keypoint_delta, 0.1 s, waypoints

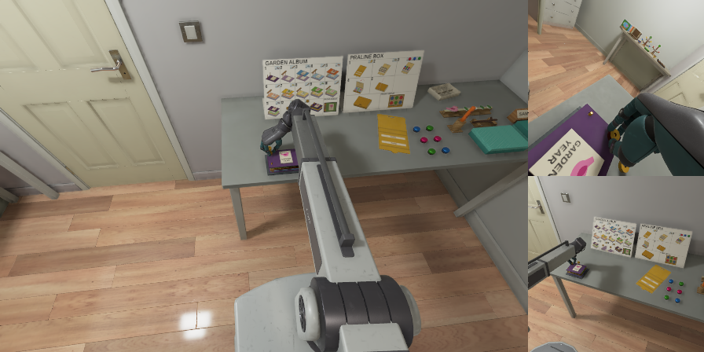R 31 807 692, 0 100 0, -97 0 -23, 9, tips 9 35 121, 23 56 121, 3 62 123, -8 28 64, -17 31 57. Base. Camera 864, 0 82 57, 100 0 0

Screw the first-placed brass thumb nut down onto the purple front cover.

R499500500493501499509501507t511526487i498493497m502481491r500500498l501500501 B500500500
